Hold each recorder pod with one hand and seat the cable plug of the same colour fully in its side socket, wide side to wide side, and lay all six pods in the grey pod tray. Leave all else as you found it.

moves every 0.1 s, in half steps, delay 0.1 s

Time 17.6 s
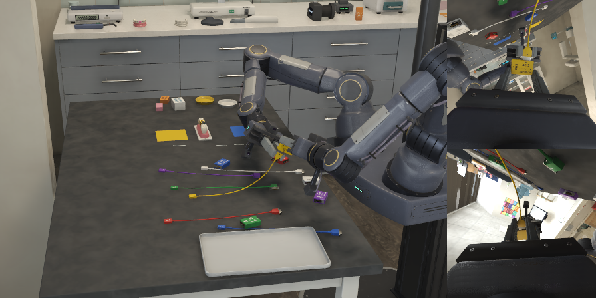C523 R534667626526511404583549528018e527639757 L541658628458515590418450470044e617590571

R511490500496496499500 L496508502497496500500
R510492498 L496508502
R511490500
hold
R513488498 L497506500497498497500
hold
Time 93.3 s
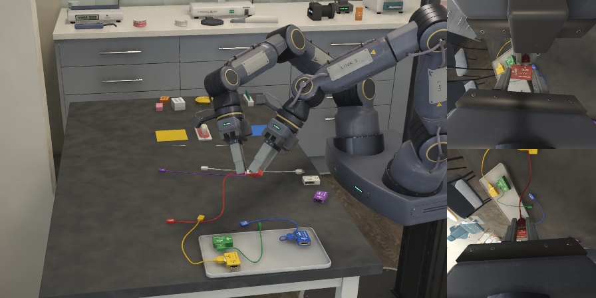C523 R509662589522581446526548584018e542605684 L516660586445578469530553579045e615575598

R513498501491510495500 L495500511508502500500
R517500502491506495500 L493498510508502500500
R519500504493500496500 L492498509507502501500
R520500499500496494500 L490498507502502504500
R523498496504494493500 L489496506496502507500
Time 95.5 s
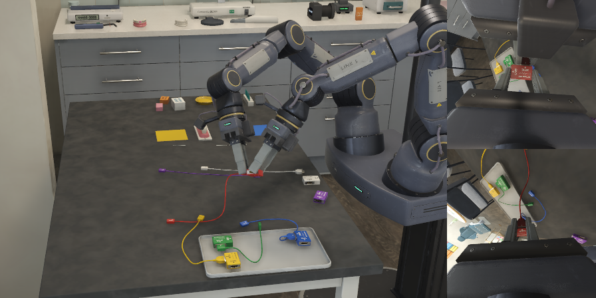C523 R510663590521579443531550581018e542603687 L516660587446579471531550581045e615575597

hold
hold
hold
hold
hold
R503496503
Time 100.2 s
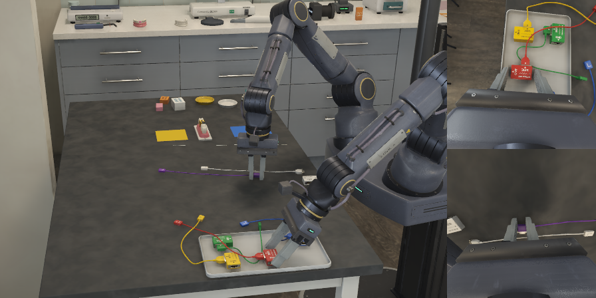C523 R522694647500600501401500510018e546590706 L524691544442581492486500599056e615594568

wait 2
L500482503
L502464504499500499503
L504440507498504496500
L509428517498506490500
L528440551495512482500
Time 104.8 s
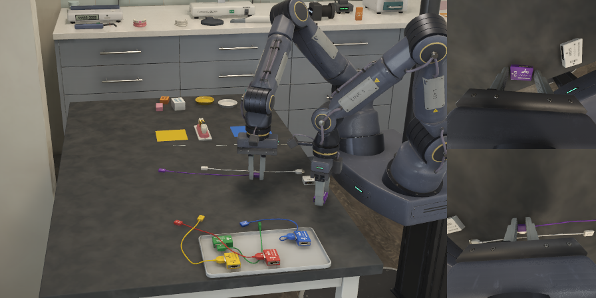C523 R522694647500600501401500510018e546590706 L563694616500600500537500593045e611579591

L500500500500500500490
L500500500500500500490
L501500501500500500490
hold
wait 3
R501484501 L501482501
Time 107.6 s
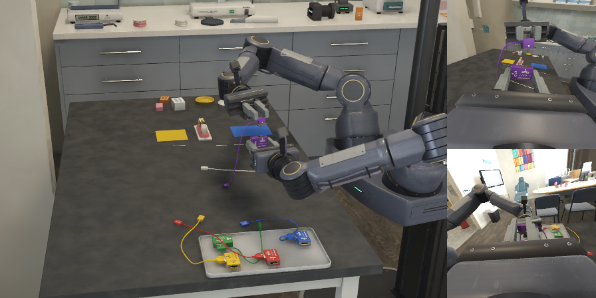C523 R521635617532500405406511468018e525631748 L519653619467499594594500533045e610622551

R501506501 L503492503
R503504500 L501496501
L501496501
hold
R501500501
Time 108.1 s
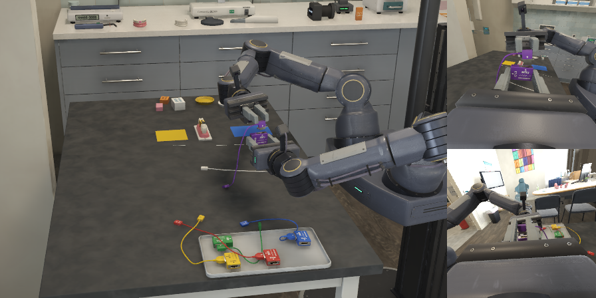C523 R521637617532500405406511468018e525632748 L519651619467500594594500533045e610621551

hold
hold
hold
hold
hold
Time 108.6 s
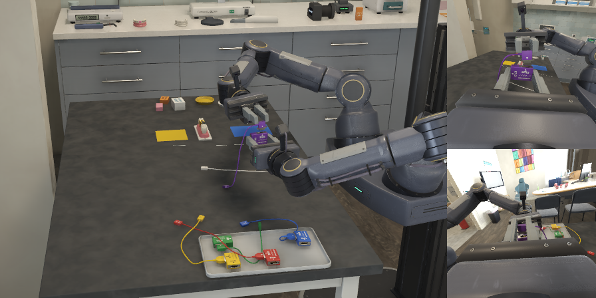C523 R521637617532500405406511468018e525632748 L519651619467500594594500533045e610621551

hold
hold
R504502501
R504506501
R501508501
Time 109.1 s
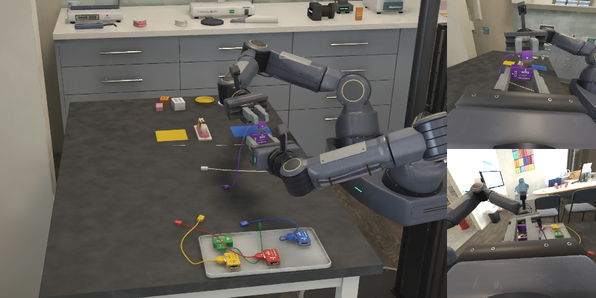C523 R522638617532500405406511468018e525633748 L519651619467500594594500533045e610621551

R501506501
R501504501
R501502501
R502502504
R500500506
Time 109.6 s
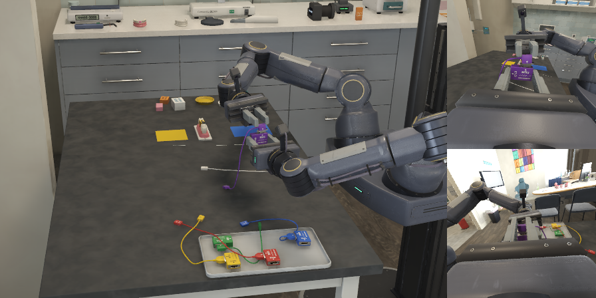C523 R522639617532499405406511468018e525634748 L519651619467500594594500533045e610621551

R499500504501500501500
R499500501 L501496501
R499500499
R497502497
R497502497500502503500 L503496503
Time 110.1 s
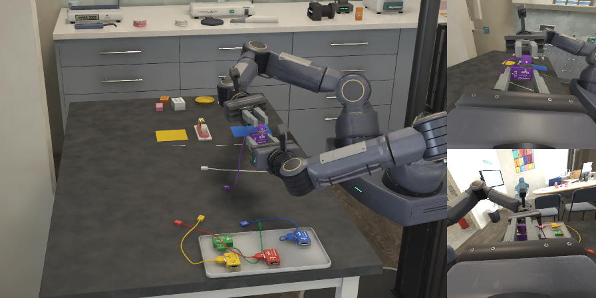C523 R521639617533500405406510468018e524633747 L519651619467500594594500533045e610621551

R496502499499504504500 L503494503501498501500
R497502500497504509500 L504492504
R499504501496504513500
R500506503498500514500 L506492505501504501500
R503508503499496513500 L504490507503508500500
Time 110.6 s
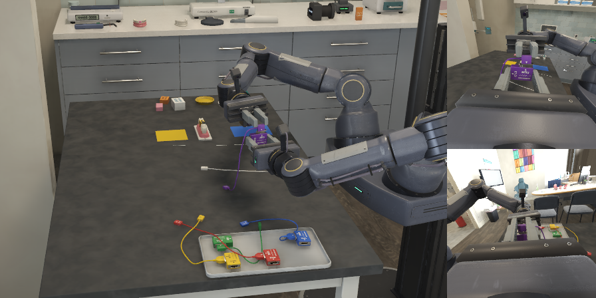C523 R521639617532500405405504468018e524635748 L519651619466500594594500534045e610621551

R506510503499494510500 L503488506504508501500
R509512505 L503486506504508501500
R509512505500502506500 L503484506504500501500
R507516504500506506500 L502484504504494501500
R506520503499504504500 L499482501
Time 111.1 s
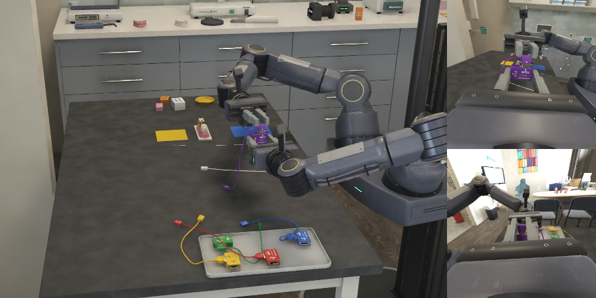C523 R522639618533498406406498467018e524637749 L520651619469500595595501531045e610621551

R503524503499500504500 L499480501506498500500
R504524501509498505500 L497478503508500500500
R506524500517498508500
R506524500514498505500 L499474501
R506524503504498501500
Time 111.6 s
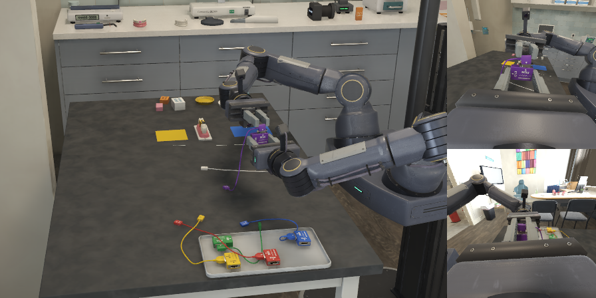C523 R522640617532500405405495468018e524636748 L520651619468499595595501532045e610621551

R504524504 L497478503
R504522504 L497480503506500500500
R506512503504498501500 L499488501504500498500
R504502501503498500500 L499498499501498499500
hold
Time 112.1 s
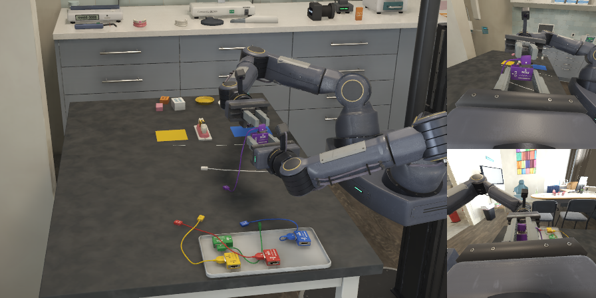C523 R522640617532497405405496468018e524638749 L520651619468500595595500532045e610621551

hold
hold
R504500498507498504500
R503498497510498507500
R501498496506500508500
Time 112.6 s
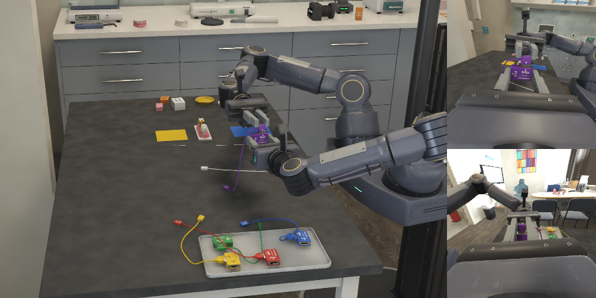C523 R522640617533502406406495467018e524634747 L519651619468500595595500532045e610621551

R500500497502500507500 L501498501
R499500499500500506500
R499500501499500504500
R497500500497502506500
R497500500499504507500 L504498504500498500500
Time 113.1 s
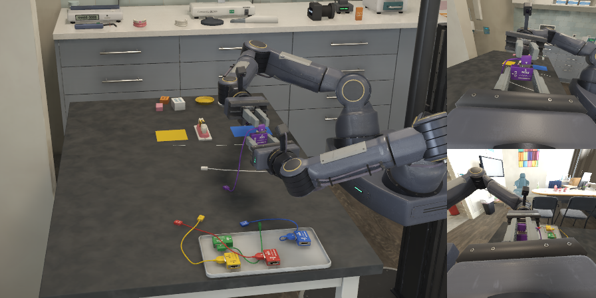C523 R522640616533504406406492467018e524633747 L519651619467500594594500533045e610621551

R497502500497506509500 L504496504
R499502501496504510500 L504496504501498501500
R497504503498504511500 L503496506
R499504501499502510500 L504494504
R500502500499502507500
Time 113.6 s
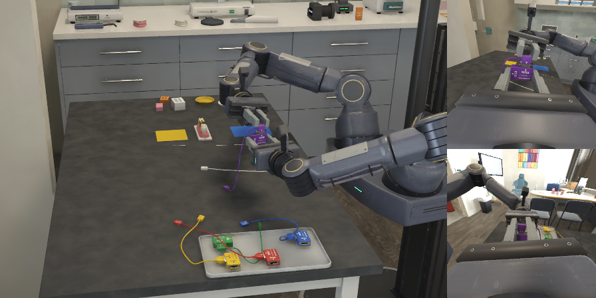C523 R522640617531504405406484469018e525634748 L519651619465500594594500535045e611621551

hold
R499504501
hold
hold
R497504503496500499500
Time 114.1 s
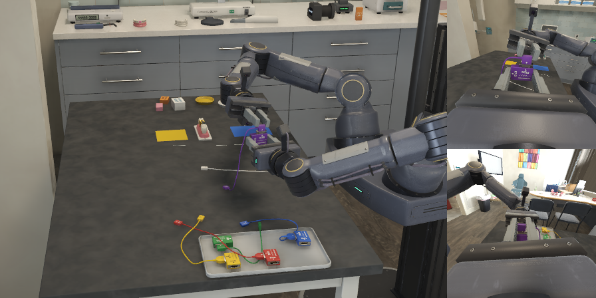C523 R522640617531504405407482469018e525634748 L519651619465500594594500535045e611621551

R499502504490500499500
R496504504490502499500 L503494506
R497504503493502499500 L503492506
R500506503497498500500 L503490506501506501500
R503508503500496500500 L503490506501510501500
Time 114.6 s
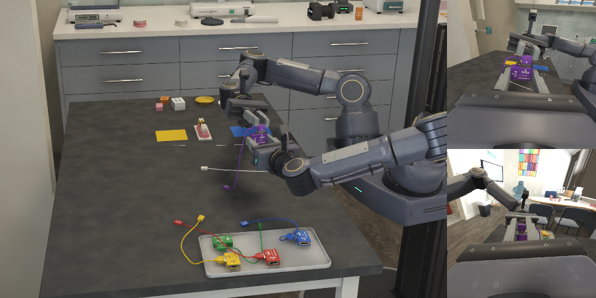C523 R522640617532496405407482469018e523641749 L519651619466500594594500534045e611620551

R506510503501494501500 L503490506504508501500
R509512503503494503500 L503488506504506501500
L503488503
hold
hold
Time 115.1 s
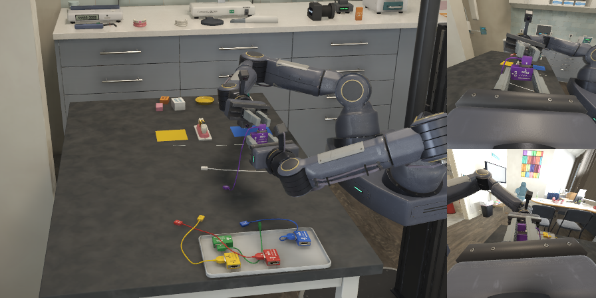C523 R523640617535496406408481467018e523642748 L520651619470499595595500530045e609621551

R503514503503502500500 L501488501503496500500
R504518504501506501500 L501488501503492500500
R504520504500506500500 L500486503506494500500
R503524503501502501500 L499482501507498501500
R503526500509500503500 L499482501507500501500
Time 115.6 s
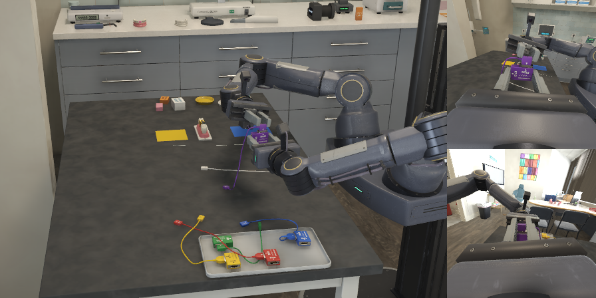C523 R523640618532492406407480470018e523645749 L520650619467499595595500533045e610621551

R504524498517498505500 L499482501
R506524500514498505500
R504524501506498503500 L499480504
R503524503 L499482504
R503520503504498501500 L499484504
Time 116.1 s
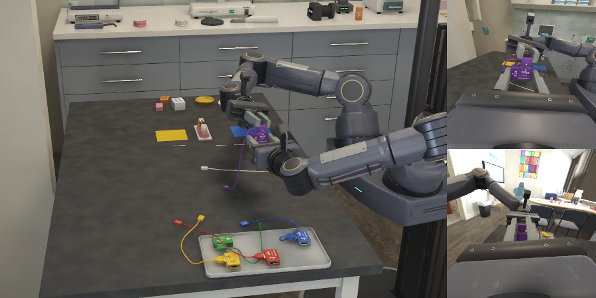C523 R523640617532494406407480469018e523644749 L520651619468500595595501532045e610621551

R504510501506498500500 L501492501504500498500
R501502501504498498500 L501502501500500497500
L500504500
L500502500
hold
